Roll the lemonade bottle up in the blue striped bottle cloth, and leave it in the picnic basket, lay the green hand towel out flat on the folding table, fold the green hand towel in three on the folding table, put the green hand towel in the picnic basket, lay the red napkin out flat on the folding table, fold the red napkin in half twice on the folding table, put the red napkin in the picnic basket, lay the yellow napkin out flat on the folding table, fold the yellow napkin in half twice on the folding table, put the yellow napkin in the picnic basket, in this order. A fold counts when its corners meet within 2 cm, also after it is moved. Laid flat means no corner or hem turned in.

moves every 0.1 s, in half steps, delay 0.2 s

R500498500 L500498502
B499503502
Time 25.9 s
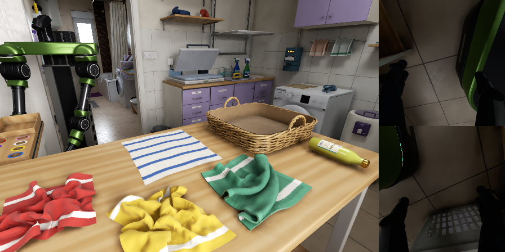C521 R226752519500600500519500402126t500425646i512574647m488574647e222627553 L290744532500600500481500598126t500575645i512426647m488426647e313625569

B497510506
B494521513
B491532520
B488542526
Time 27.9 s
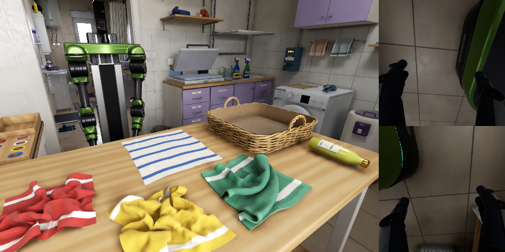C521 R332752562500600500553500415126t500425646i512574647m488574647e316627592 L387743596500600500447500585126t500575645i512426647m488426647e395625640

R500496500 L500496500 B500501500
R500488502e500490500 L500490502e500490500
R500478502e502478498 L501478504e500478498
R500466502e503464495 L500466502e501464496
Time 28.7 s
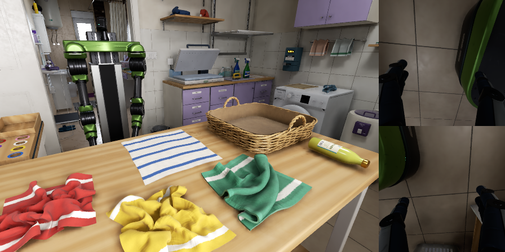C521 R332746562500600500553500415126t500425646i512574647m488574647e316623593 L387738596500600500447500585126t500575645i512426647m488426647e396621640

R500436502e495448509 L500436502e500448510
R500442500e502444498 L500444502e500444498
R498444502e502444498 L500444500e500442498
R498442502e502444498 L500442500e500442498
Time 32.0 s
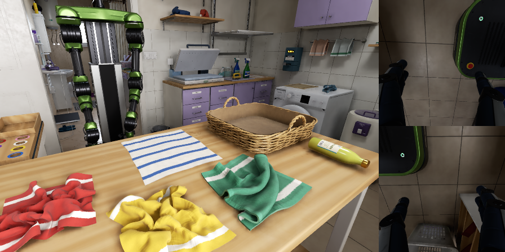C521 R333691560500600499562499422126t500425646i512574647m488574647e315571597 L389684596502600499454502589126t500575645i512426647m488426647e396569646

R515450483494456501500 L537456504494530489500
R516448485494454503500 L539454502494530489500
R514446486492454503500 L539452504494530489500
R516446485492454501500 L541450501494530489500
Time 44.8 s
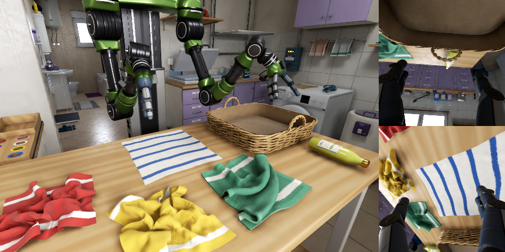C521 R468558416513597478476525594126t500425646i512574647m488574647e417574486 L603548452529582450586500550126t500575645i512426647m488426647e532564517

hold
hold
B500501500
hold
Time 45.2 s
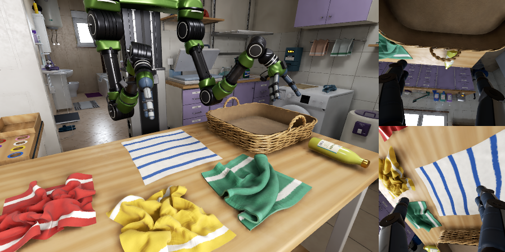C521 R469558416513597478475525594126t500425646i512574647m488574647e418574486 L604548452529582450586500550126t500575645i512426647m488426647e533564517

B500502500
hold
B501502500
B501502500
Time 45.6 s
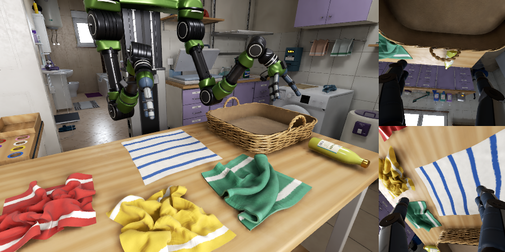C521 R469558417513597478475525594126t500425646i512574647m488574647e418574486 L604548452529582450586500550126t500575645i512426647m488426647e533564518

B501503500
B501503500
B501504500
B500504500
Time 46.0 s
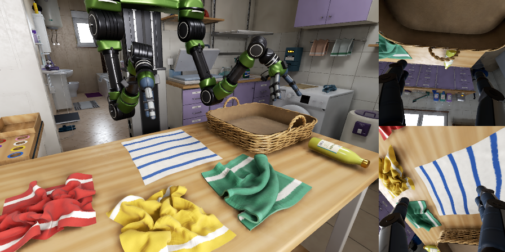C521 R470558417513597478475525594126t500425646i512574647m488574647e419574486 L605548452529582450586500550126t500575645i512426647m488426647e534564518

B500504500
B501504500
B501504500
B501505500
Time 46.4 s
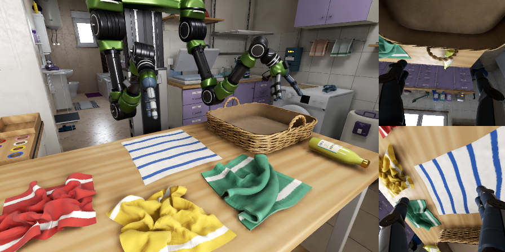C521 R472558418513597478475525594126t500425646i512574647m488574647e421574487 L607548453529582450586500550126t500575645i512426647m488426647e536564518

B501505500
B501505500
B501505500
B501505500
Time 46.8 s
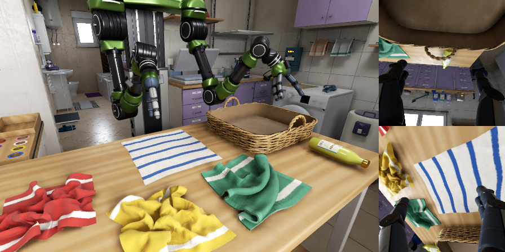C521 R473558418513597478475525594126t500425646i512574647m488574647e423574488 L609548453529582450586500550126t500575645i512426647m488426647e538564519

B501505500
B501505500
B501506500
B501506500
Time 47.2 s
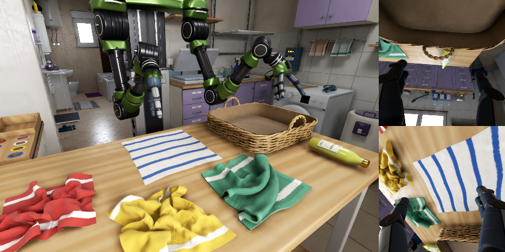C521 R475558419513597478476525594126t500425646i512574647m488574647e425574488 L610548454529582450586500550126t500575645i512426647m488426647e540564520

B501506500
hold
hold
hold
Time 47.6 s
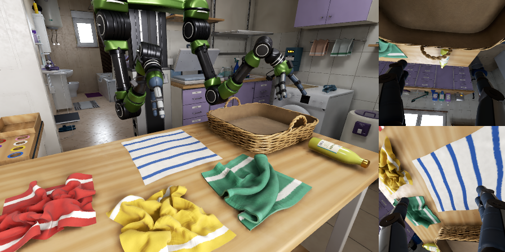C521 R477558420513597478476525594126t500425646i512574647m488574647e426574489 L612548455529582450586500550126t500575645i512426647m488426647e541564520

hold
hold
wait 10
L529500477505500503500t500498500i500502500m500502500
L559502452509500505500t500490500i500510500m500510500
